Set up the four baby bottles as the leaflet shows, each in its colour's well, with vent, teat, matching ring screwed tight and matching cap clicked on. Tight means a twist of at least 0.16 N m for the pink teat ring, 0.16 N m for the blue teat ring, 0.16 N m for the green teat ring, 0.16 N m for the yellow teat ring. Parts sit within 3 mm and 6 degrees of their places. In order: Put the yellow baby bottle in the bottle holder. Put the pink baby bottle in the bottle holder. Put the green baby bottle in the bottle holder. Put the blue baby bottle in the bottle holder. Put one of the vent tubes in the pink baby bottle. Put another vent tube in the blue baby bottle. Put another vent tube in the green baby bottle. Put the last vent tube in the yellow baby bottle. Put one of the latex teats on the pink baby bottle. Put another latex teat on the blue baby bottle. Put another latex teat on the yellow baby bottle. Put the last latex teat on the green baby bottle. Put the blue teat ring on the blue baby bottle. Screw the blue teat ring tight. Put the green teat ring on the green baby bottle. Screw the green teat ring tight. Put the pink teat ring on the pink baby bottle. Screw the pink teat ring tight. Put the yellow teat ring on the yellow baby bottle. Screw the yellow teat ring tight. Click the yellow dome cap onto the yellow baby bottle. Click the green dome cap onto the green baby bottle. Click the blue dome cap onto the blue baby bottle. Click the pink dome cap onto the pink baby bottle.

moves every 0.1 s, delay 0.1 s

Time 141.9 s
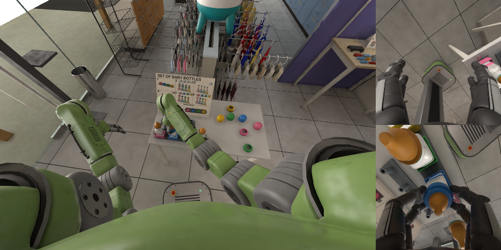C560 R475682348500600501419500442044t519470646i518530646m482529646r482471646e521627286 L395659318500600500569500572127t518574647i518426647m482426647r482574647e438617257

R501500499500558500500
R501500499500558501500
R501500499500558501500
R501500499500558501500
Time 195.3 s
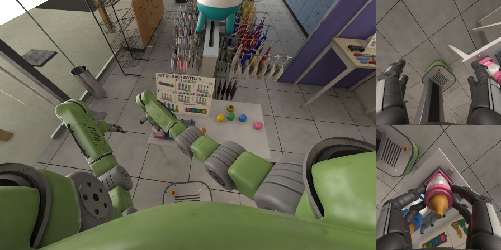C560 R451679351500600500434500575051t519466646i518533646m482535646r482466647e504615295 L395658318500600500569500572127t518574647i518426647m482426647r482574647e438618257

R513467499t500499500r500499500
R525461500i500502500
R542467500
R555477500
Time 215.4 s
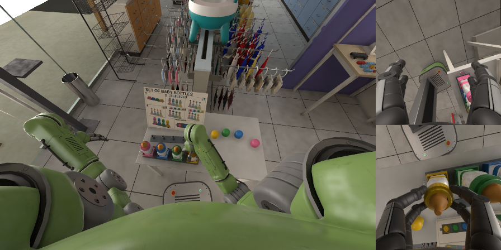C560 R509681306500600500412500548042t519471646i518530646m482530646r482471646e551642246 L377659303500600500549500587127t518574647i518426647m482426647r482574647e434616254

R501500499500555500500
R501500499500555500500
R501500499500553500500
R501500499500544500500
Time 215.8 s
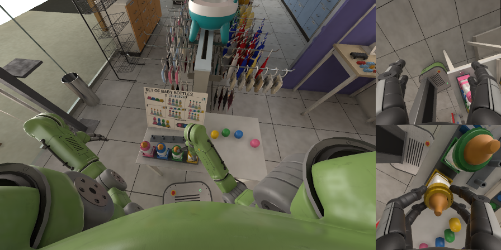C560 R509681306500600500474500597042t519471646i518530646m482530646r482471646e550644247 L377659303500600500549500587127t518574647i518426647m482426647r482574647e434616254

R501500499500533500500
R500500498500518500500
R501499499500506500500
R501499499
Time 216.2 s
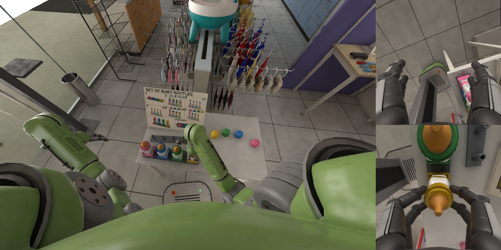C560 R508681306500600500514500599042t519471646i518530646m482530646r482471646e550645247 L377659303500600500549500587127t518574647i518426647m482426647r482574647e434616254

hold
Rt500506498i500492498m500492498r500508498
Rt500502500i500497500m500497500r500503500
R501499499t500499500i500501500m500501500r500499500
Rt500499500i500501500m500501500r500499500
Rt500498500i500502500m500502500r500498500
Rt500498500i500502500m500502500r500498500
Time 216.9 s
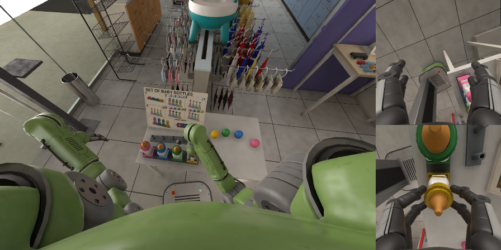C560 R508681306500600500514500599047t519469647i518532646m482532647r482469647e550645247 L377659303500600500549500587127t518574647i518426647m482426647r482574647e434616254

R501499499500498500500t500496500i500504500m500504500r500496500
R501499499500487500500
R500500499500474500500i500502500m500502500
R500500499500459500500
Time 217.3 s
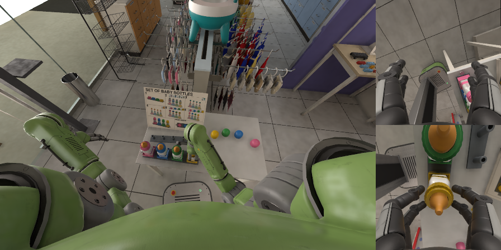C560 R508681306500600500495500600053t519466647i518535646m482535646r482466647e550644247 L377659303500600500549500587127t518574647i518426647m482426647r482574647e434616254

R501499499500448500500r500499500
R501499499500443500500t499499500
R501499499500443500500
R501500499500442501500
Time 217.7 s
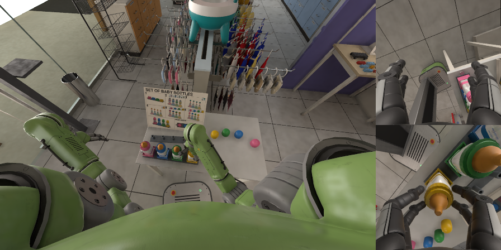C560 R508680306501600500424500565054t518465647i518535646m482535646r482465647e550642247 L377659303500600500549500587127t518574647i518426647m482426647r482574647e434616254

R501500499500442501500
R501500499500443500500
R501499499500443500500
R501499499500442500500
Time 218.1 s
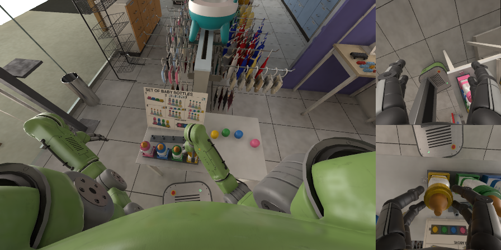C560 R508680306500600500401500484054t518465647i518535646m482535646r482465647e551640246 L377659303500600500549500587127t518574647i518426647m482426647r482574647e434616254

R501500499500443500500
R500500499500443500500
R500499500501442500500
R501499499501442500500
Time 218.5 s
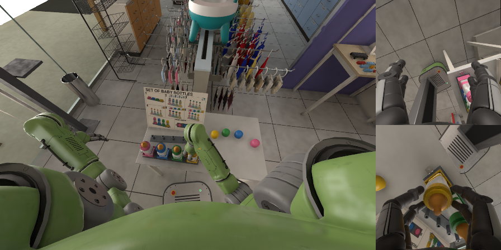C560 R508680306500600500448500415054t518465647i518535646m482535646r482465647e551637245 L377659303500600500549500587127t518574647i518426647m482426647r482574647e434616254

R501500499500443500500
R501500499500443500500
R501499499500445500500
R501499499500454500500
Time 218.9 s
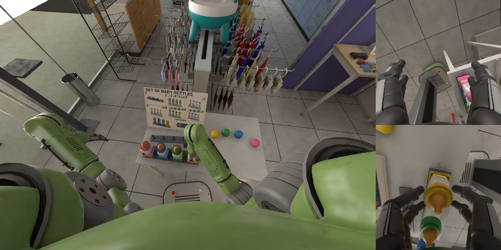C560 R508681306500600500529500404054t518465647i518535646m482535646r482465647e552634245 L377659303500600500549500587127t518574647i518426647m482426647r482574647e434616254

R501499499500465500500e501491498 Le500501500
R501500499500480500500
hold
hold
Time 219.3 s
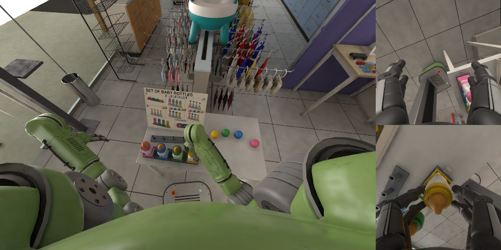C560 R509682306501600500559500419054t518465647i518535646m482535646r482465647e552633244 L377660303500600500549500587127t518574647i518426647m482426647r482574647e434618254

hold
Rt500503500i500497500m500497500r500503500
R501500499t500505500i500495500m500495500r500505500
Rr500505500
R500500500500502501500t500505500i500495500m500495500r500505500
R500500499500512501500t501500500i500495500m500495500r500505500
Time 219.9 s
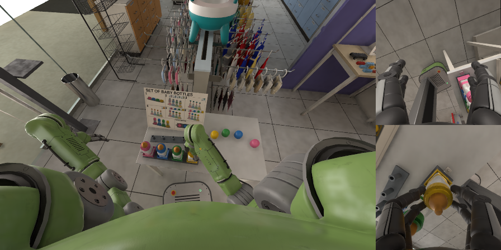C560 R509682306500600500559500419047t518468647i518531647m482531647r482469647e552633244 L377660303500600500549500587127t518574647i518426647m482426647r482574647e434617254

R501500499500526500500t500501500i500498500m500498500r500502500
R501500499500540500500t500505499i500493499m500493499r500507499
R501500499500550500500t500510498i500489497m500489497r500512497
R501500499500554500500r500513497
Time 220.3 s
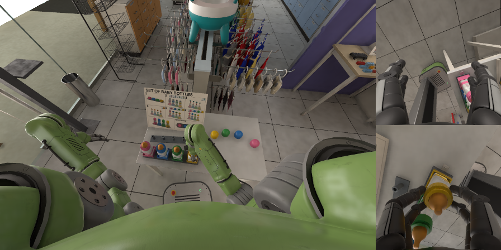C560 R508682306500600500517500402044t518469647i518530647m482530647r482470647e552635244 L377660303500600500549500587127t518574647i518426647m482426647r482574647e434617254

R501500499500555500500
R500500499500555500500
R501500499500555500500
R501500499500555500500
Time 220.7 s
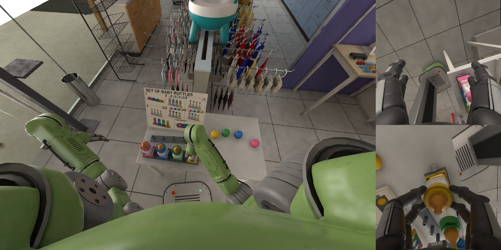C560 R508682306500600500440500420043t519470647i518529646m482529646r482471647e552638245 L377660303500600500549500587127t518574647i518426647m482426647r482574647e434617254

R501500499500555500500
R500500499500555500500
R501500499500555500500
R501500499500555500500
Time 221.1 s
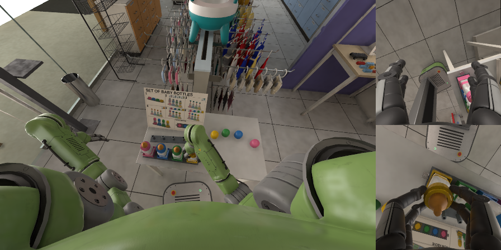C560 R508682306500600500400500490043t519470647i518529646m482529646r482471647e551641246 L377660303500600500549500587127t518574647i518426647m482426647r482574647e434617254

R501500499500555500500
R501500499500555500500
R501500499500555500500
R501500499500555500500
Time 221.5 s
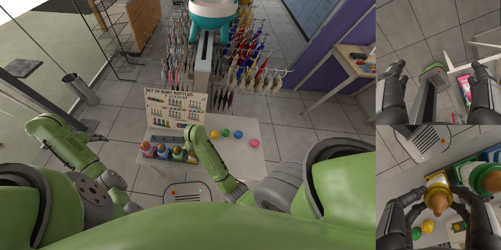C560 R509682306500600500432500573043t519470647i518529646m482529646r482471647e551643246 L377660303500600500549500587127t518574647i518426647m482426647r482574647e434617254

R501500499500554500500
R501500499501545500500
R501500499501534500500
R500500499500520501500r501509498
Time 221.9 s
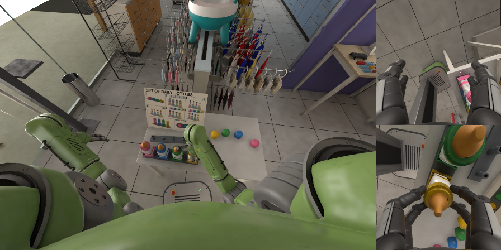C560 R509682306500600500491500600044t519470647i518530646m482529646r482472646e550645246 L377660303500600500549500587127t518574647i518426647m482426647r482574647e434617254

hold
hold
R500499499500502500500t500506498i501492498m501492498r501507498
Rt500502500i500497500m500497500r500502500
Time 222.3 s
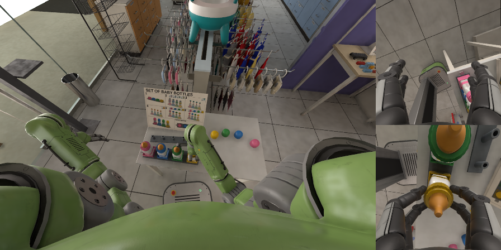C560 R509682306500600500496500600043t519470647i518530646m482529646r482472646e550645247 L377660303500600500549500587127t518574647i518426647m482426647r482574647e434617254

Rt500499500i500501500m500501500r500499500
Rt500498500m500501500r500499500
R501499499t500498500i500502500m500502500r500499500
Rt500498500i500502500m500502500r500498500
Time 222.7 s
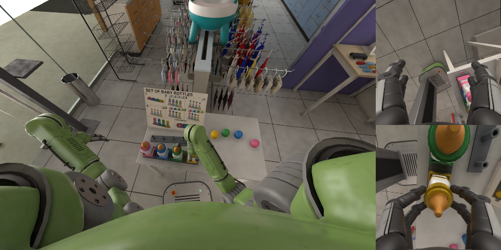C560 R508682306500600500497500600047t519469647i518531646m482531646r482470647e550645247 L377660303500600500549500587127t518574647i518426647m482426647r482574647e434617254

Rt500496500i500504500m500504500r500496500
Rt500497500i500504500m500503500
R501498499r500497500
R501489499t500494500i500507500m500506500r500492500
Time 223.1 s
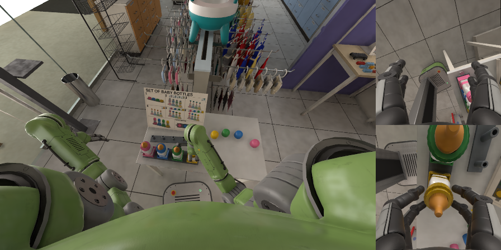C560 R508682306500600500498500600054t519465647i518535646m482535646r482466647e550645247 L377660303500600500549500587127t518574647i518426647m482426647r482574647e434617254

R503480499t500494500m500507500
R510473501t500495500
R518469504
R528471512
